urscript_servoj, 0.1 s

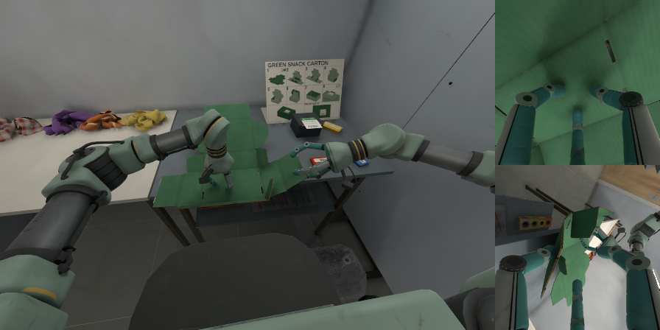R joints 83 76 -93 113 -54 51 98, 439 -226 913, 19 85 -49, 11 48 87, 71, tips 0 -44 147, 37 22 147, -37 21 147. L joints 79 16 -81 94 -141 119 126, 488 25 818, 0 0 -100, 1 100 0, 44, tips 0 30 147, 26 -15 147, -26 -15 146. Torso joints 266. Base. Head -8 46. Camera 102 -14 1303, 69 -9 -72, -14 -99 0
servoj([1.4407, 1.3306, -1.6151, 1.9646, -0.9342, 0.8846, 1.7031]) # right
rq_move(128) # right
set_thumb([0.000, -0.044, 0.147]) # right
set_index([0.037, 0.022, 0.147]) # right
set_middle([-0.037, 0.021, 0.147]) # right
servoj([1.3770, 0.2838, -1.4074, 1.6473, -2.4540, 2.0784, 2.1978]) # left
rq_move(177) # left
set_thumb([0.000, 0.030, 0.147]) # left
set_index([0.026, -0.015, 0.147]) # left
set_middle([-0.026, -0.015, 0.146]) # left
set_torso([0.266])
set_base([0.000, 0.000, 0.0000])
set_head([-0.1383, 0.8039])

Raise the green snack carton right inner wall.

servoj([1.3296, 1.1670, -1.4718, 1.7804, -0.6067, 1.0304, 1.3570]) # right
rq_move(130) # right
set_thumb([0.000, -0.042, 0.146]) # right
servoj([1.3634, 0.2871, -1.4151, 1.6446, -2.4632, 2.0691, 2.2003]) # left
rq_move(170) # left
set_thumb([0.000, 0.032, 0.148]) # left
set_index([0.026, -0.015, 0.148]) # left
set_middle([-0.030, -0.014, 0.148]) # left
set_base([0.000, 0.000, 0.0002])
